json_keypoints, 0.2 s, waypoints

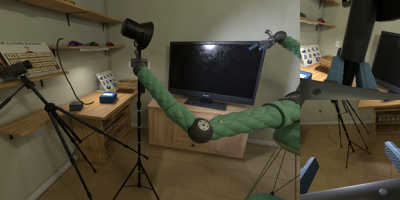R 509 -200 1440, 46 77 -44, 86 -52 0, 110. L 898 695 1371, 84 -48 25, -50 -87 -1, 18. Base. Camera -119 1320 1458, 77 -55 -32, -58 -81 0
{"right": {"points": [453.1, -292.8, 1493.1, 453.1, -166.9, 1440.4, 564.3, -233.9, 1440.4]}, "left": {"points": [797.1, 752.5, 1340.9, 888.2, 678.2, 1371.1, 907.0, 710.9, 1371.4]}, "base": [0.0, 0.0, 0.000]}

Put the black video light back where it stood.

{"right": {"points": [453.1, -292.9, 1493.7, 452.8, -167.4, 1440.3, 564.2, -234.1, 1440.7]}, "left": {"points": [797.2, 750.7, 1328.6, 892.3, 684.5, 1361.5, 902.6, 702.5, 1361.2]}, "base": [0.0, -0.1, 0.000]}
